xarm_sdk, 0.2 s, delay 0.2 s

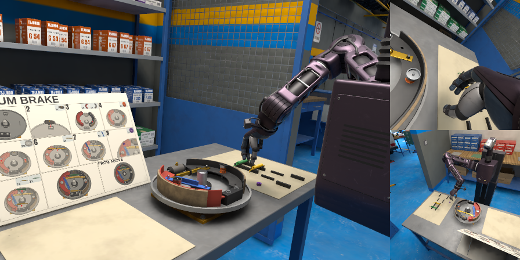R 459 -158 101, 0 0 -100, 92 -40 1, 28, tips 12 19 104, 20 60 106, 5 60 105, -8 34 55, -17 33 50. Base. Camera -137 550 378, 76 -61 -22, -61 -79 8
arm.set_servo_cartesian([458.9, -158.0, 100.7, 179.7, 0.1, 66.5])
arm.set_gripper_position(296)
arm.move_thumb(12.5, 19.0, 104.5)
arm.move_index(20.0, 59.7, 105.7)
arm.move_middle(5.4, 59.6, 105.1)
arm.move_ring(-8.1, 33.5, 55.3)
arm.move_little(-17.5, 32.6, 49.6)
base.move(0.0, 0.0, 0.0)

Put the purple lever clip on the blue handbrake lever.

arm.set_servo_cartesian([457.4, -221.1, 63.1, 180.0, 0.0, 75.7])
arm.set_gripper_position(295)
arm.move_thumb(12.6, 18.9, 104.5)
arm.move_index(20.0, 59.8, 105.7)
arm.move_middle(5.4, 59.3, 105.1)
arm.move_ring(-8.1, 33.5, 55.4)
arm.move_little(-17.2, 32.5, 49.6)
